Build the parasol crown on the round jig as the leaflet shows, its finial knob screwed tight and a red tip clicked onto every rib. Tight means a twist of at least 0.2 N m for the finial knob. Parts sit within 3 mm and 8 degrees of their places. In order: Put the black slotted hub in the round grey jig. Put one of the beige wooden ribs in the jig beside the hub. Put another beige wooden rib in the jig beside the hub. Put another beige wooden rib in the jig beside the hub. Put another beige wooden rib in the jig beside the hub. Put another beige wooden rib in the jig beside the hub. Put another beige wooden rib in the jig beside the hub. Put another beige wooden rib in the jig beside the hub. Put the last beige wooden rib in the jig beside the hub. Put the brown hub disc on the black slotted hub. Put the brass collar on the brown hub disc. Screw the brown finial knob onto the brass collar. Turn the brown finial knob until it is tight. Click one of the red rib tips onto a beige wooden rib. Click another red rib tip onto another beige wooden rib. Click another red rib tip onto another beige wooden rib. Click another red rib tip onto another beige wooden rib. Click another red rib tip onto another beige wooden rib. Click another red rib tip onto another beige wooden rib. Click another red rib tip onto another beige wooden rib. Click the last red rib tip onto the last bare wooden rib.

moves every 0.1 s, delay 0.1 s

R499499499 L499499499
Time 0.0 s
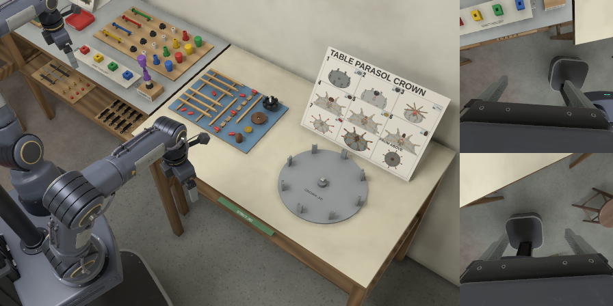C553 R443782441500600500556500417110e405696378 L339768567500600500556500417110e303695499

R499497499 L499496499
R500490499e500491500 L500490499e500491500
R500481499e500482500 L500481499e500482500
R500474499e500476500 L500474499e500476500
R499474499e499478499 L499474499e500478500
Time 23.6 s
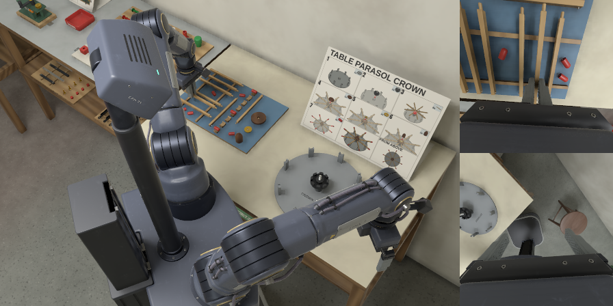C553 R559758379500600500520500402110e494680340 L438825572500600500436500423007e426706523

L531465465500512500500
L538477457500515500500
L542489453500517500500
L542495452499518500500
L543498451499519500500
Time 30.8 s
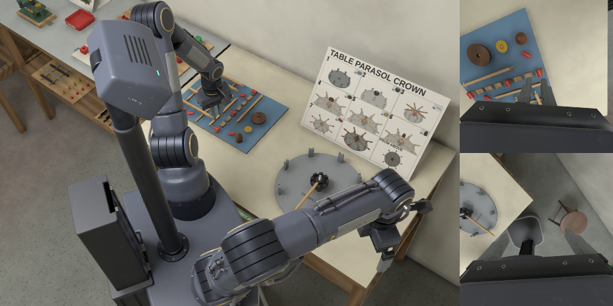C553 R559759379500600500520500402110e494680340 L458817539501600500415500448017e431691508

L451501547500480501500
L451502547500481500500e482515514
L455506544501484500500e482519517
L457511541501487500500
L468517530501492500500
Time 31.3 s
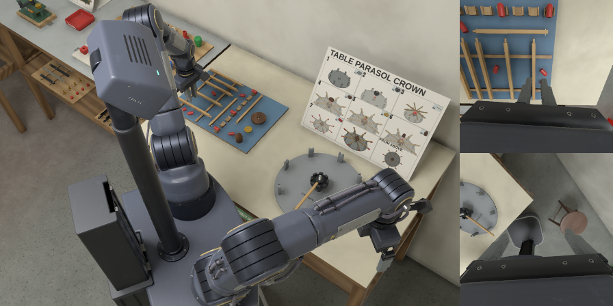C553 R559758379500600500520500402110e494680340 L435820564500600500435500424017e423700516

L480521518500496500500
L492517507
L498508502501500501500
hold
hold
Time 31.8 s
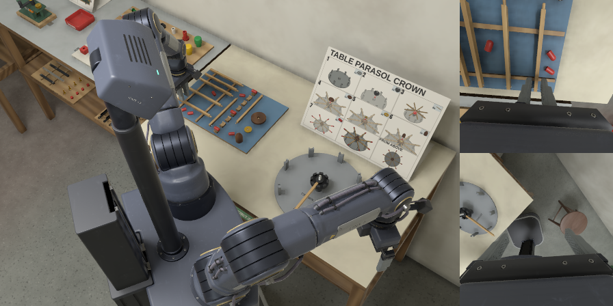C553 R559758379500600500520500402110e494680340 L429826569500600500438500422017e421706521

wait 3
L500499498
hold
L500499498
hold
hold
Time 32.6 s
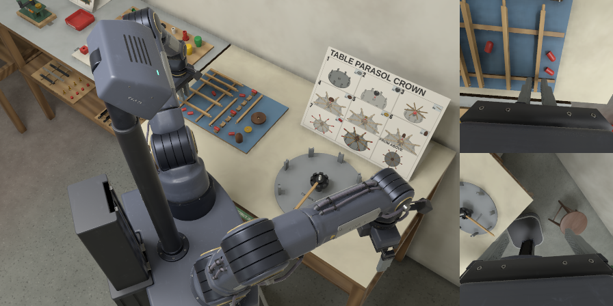C553 R559758379500600500520500402110e494680340 L430826569500600500438500422017e422706521

L499508499
L499517499
L500519499
L500514499
hold
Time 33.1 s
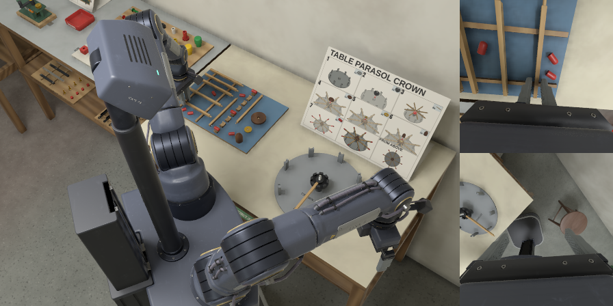C553 R559758379500600500520500402110e494680340 L430833569500600500438500422017e421710525

L499502499
hold
L499499499500500500483
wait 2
L500499499
hold
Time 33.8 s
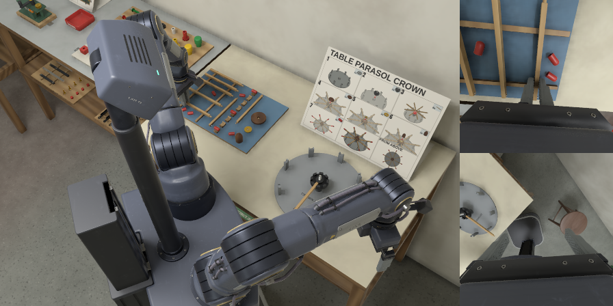C553 R559758379500600500520500402110e494680340 L430834569500600500438500422007e421711525

hold
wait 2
L500485498
L503471496
L512457488500502500500
L523455477500504500500
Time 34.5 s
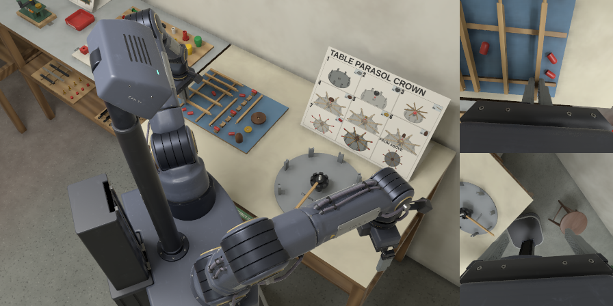C553 R559758379500600500520500402110e494680340 L431826568500600500437500422007e422704520

L536463466500506500500
L545476458499507500500
L548488455499509500500
L550495454500510499500
L549499454500510499500
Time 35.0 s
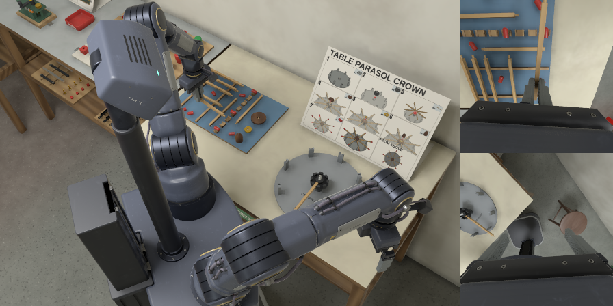C553 R559759379500600500520500402110e494680340 L451813548499600500428500431007e430690507

L550499453499510500500
L551499452499511500500
L550500453500511499500
L549500453500511499500
L550499453500512500500
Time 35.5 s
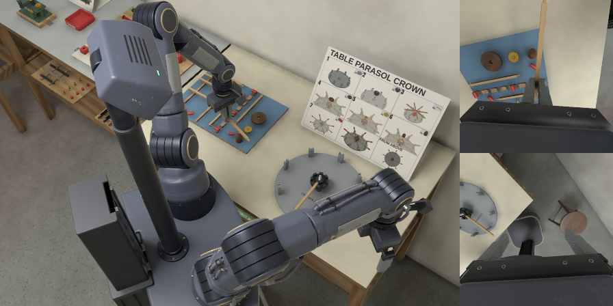C553 R560759379500600500520500402110e494680340 L476813524500600501416500446007e439688505

L550499453499512500500
L550500453499512500500e531509510
L550500453500511499500e535511509
L549499455500511499500
L550499454500511499500
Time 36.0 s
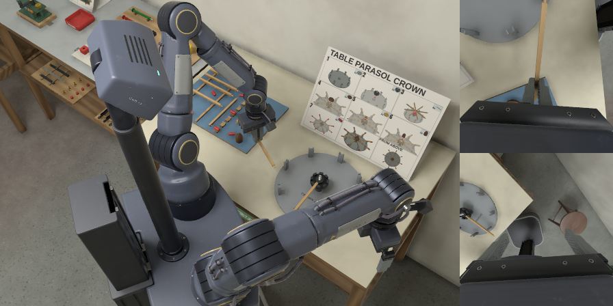C553 R560759379500600500520500402110e494680340 L501813499500600501407500464007e456693508

L550500453500510500500
L549500454500509500500
L549499455499509500500
L550500454499509499500
L548503455500508499500
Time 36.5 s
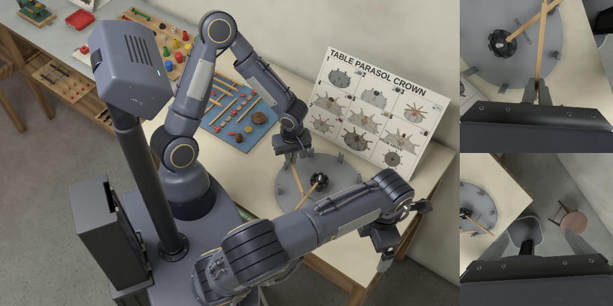C553 R560759379500600500520500402110e494680340 L527813474499600500402499481007e481701503

L546508457500506499500
L540513463500504500500
L525518477
L511520489500501499500
L502514497
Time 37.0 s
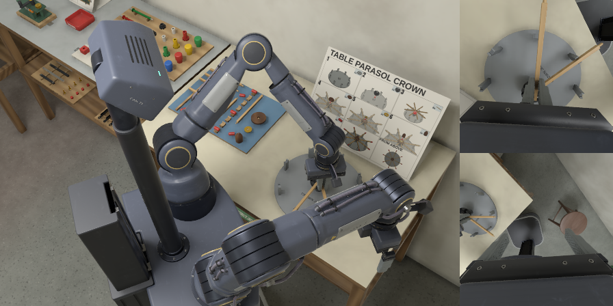C553 R560759379500600500520500402110e494680340 L546819456499600501401499489007e499712493

hold
hold
L499499501
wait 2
L499499501
hold
L499499501
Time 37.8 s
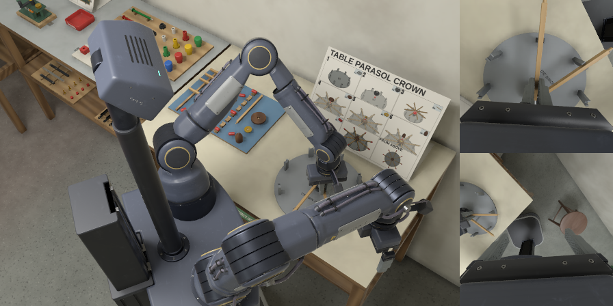C553 R560759379500600500520500402110e494680340 L546822456500600501401500490007e500712493

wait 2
L498500500
L498502500
L498503500
L499504500
L499504500
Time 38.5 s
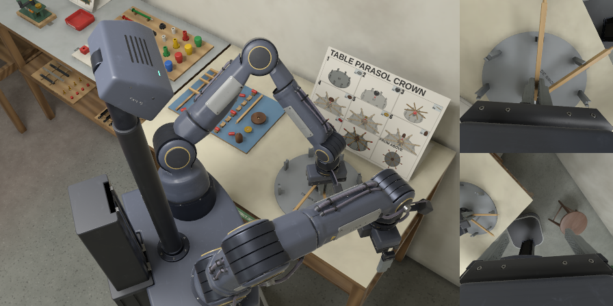C553 R560759379500600500520500402110e494680340 L546823456500600501401500490007e500713493

L499505501
L499505501
L499504500
L499504499
hold
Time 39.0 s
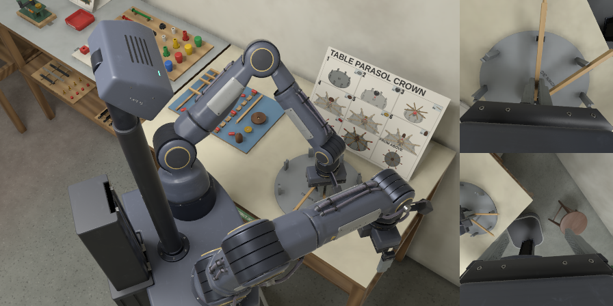C553 R560759379500600500520500402110e494680340 L546826456500600501401500490007e501714493

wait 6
L499500500500500500514
L499500500500500500510
hold
hold
hold
hold
